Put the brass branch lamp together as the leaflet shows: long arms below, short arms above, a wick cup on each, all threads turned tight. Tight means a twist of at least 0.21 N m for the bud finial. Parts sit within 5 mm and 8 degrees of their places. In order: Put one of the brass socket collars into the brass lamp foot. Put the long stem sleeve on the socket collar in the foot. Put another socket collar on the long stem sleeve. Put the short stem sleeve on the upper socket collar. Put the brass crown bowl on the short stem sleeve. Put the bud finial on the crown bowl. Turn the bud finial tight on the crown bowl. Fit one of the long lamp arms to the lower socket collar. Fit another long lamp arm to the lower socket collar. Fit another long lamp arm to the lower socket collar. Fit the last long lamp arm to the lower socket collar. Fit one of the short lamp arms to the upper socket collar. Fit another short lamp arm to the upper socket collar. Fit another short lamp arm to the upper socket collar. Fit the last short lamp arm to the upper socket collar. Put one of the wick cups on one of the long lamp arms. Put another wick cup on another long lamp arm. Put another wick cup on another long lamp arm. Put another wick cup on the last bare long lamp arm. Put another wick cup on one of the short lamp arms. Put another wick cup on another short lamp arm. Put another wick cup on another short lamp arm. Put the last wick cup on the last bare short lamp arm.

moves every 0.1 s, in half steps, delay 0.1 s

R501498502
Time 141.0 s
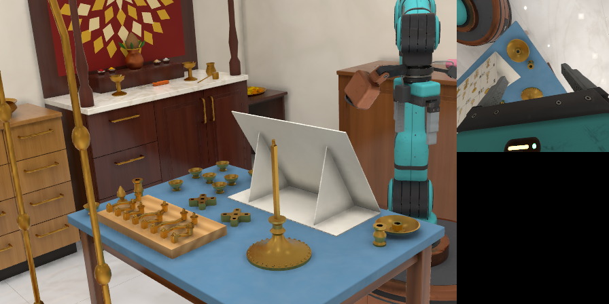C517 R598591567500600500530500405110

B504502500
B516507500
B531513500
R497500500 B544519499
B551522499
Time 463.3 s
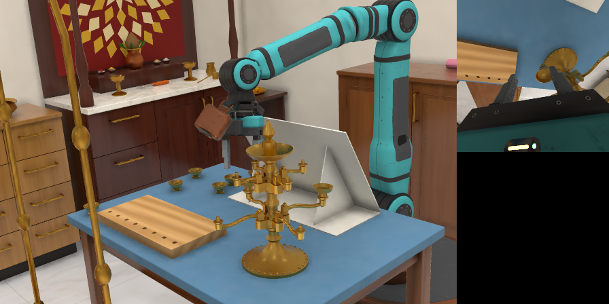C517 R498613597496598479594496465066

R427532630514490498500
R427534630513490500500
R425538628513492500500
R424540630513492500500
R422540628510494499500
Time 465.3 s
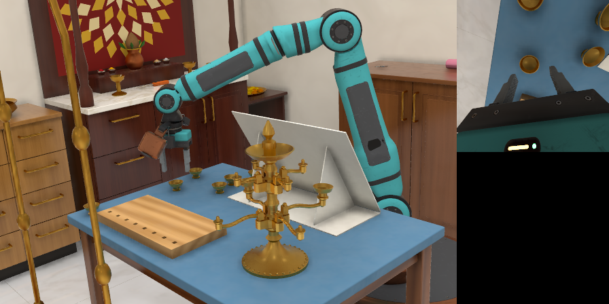C517 R447641684500600499598500478066

hold
hold
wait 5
R503496495
hold
hold
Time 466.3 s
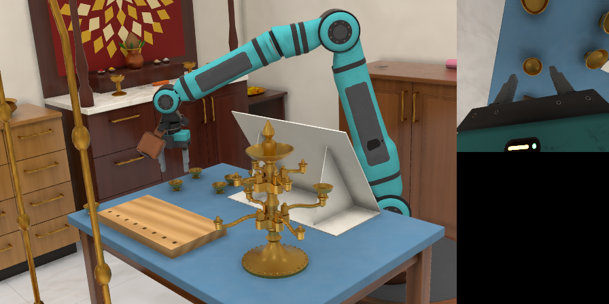C517 R446641685500600500598500478066

hold
hold
R502520499
R500540500
R500556500
R500556500
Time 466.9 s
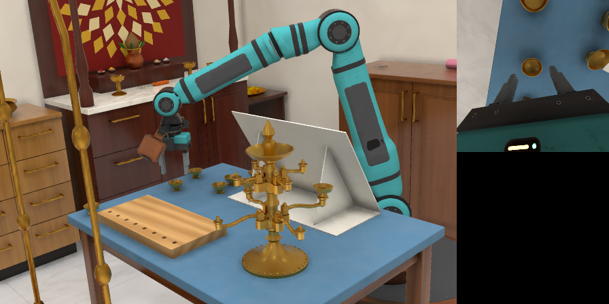C517 R446644685500600500598500478066

R502544499
R502530499
R502518499
hold
hold
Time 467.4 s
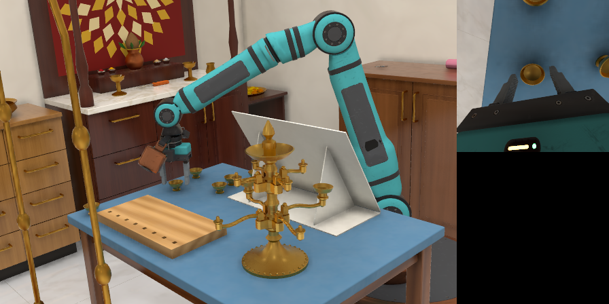C517 R446652685500600500598500478066

hold
R503496500500500500460
R503496500500500500460
R502496499500500500460
R502498499500500500490
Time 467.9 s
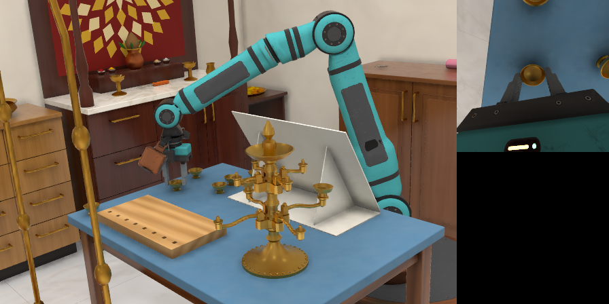C517 R446653685500600500598500478047

R502498499500500500490
R502498499500500500490
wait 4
R503470495
R503446485
R502424462
R501416439500498497500
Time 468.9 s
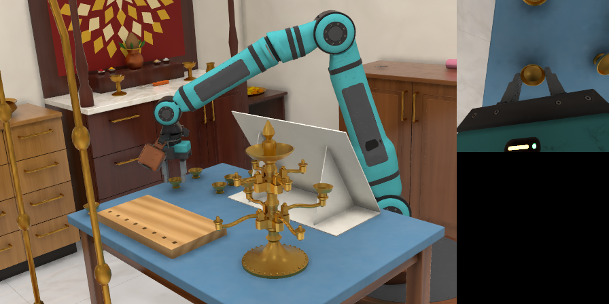C517 R446650685500600500598500478047

R498412410
R499408391500496494500
R501406377499496493500
R506406367499496493500
R510410363499496493500
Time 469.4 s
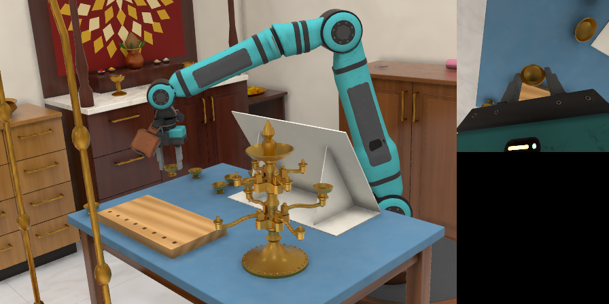C517 R445632667503600500598497480047

R515414359
R519420358498498494500
R524424354498498494500
R528430353498498494500
R532434352498498494500
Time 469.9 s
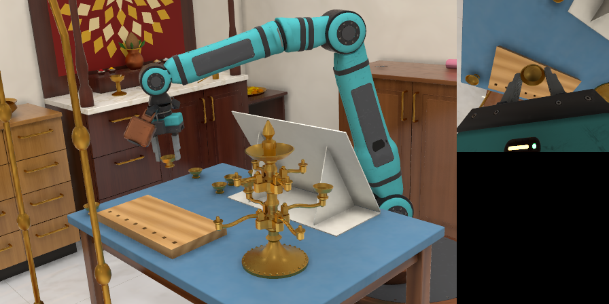C517 R448617640507600500598493482047

R535438353498500494500
R540444351
R543448349496500495500
R545452349496500495500
R550456348496500495500
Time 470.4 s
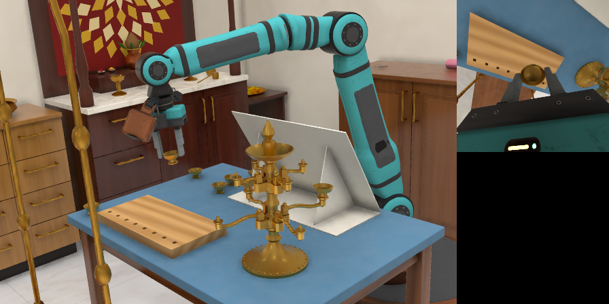C517 R454606612510600499598490482047

R551460350496502495500
R554464350496502495500
R557466350496502495500
R560470350496502495500
R562472351
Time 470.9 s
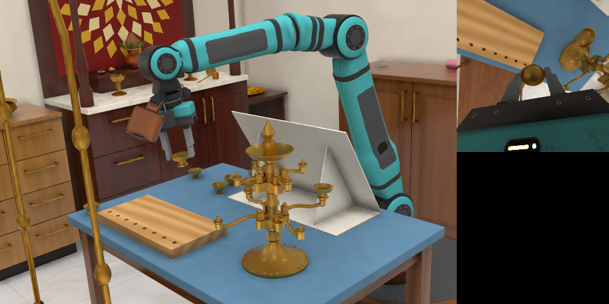C517 R463599583513599498597487481047

R565476351496502498500
R569480353496502498500
R576486357
R581490361
R589498367498502501500
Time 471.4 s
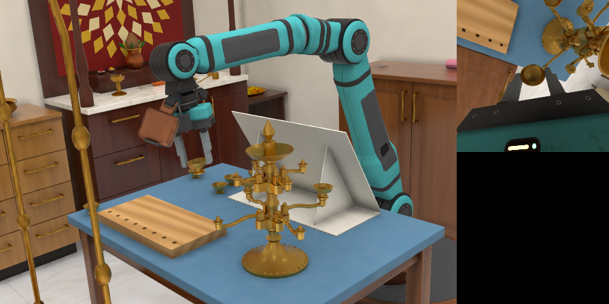C517 R476596555514599496597486480047

R596504372500500503500
R605514383501500504500
R614522393502498506500
R621534408504498507500
R628544426505496512500
